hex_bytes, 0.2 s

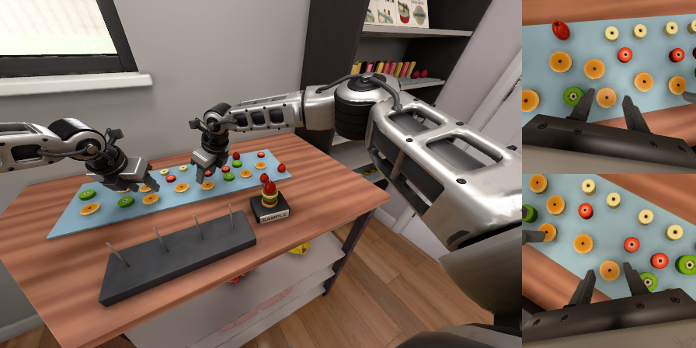R -173 327 442, -38 91 18, 42 -1 91, 50. L -332 326 378, 0 91 42, 100 0 1, 50. Base. Camera 386, 0 59 81, 100 0 0

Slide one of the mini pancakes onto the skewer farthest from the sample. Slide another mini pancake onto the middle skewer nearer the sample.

7D87FC8678008008008B07D17F98658008008008BC800800800
